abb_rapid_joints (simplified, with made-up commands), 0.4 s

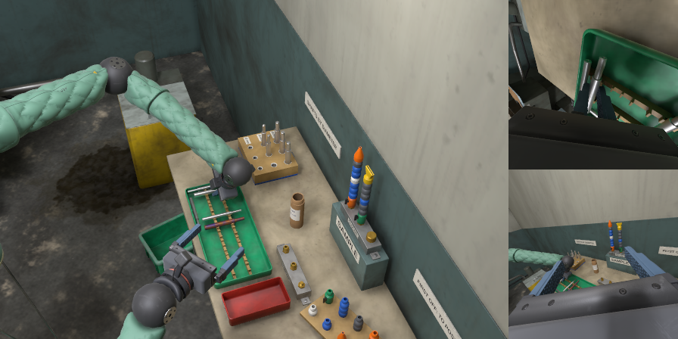R joints 40 30 -26 122 -119 48 -1, 767 -46 422, 57 82 -7, 82 -57 2, 110. L joints 78 55 -98 93 -102 107 61, 716 473 33, -40 41 -82, 25 -81 -53, 15. Torso joints 677. Base. Camera 861 -854 1459, -1 71 -71, 100 -1 -2
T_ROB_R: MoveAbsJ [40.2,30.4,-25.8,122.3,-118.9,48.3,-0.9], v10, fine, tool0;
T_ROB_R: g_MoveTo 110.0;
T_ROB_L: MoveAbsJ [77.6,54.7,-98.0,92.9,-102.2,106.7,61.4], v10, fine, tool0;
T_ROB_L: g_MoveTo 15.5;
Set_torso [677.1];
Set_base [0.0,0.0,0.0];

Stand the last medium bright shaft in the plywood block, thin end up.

T_ROB_R: MoveAbsJ [40.1,30.4,-25.7,122.4,-118.9,48.3,-0.9], v10, fine, tool0;
T_ROB_L: MoveAbsJ [81.3,55.7,-100.6,94.8,-101.7,105.3,61.8], v60, fine, tool0;
T_ROB_L: g_MoveTo 0.4;
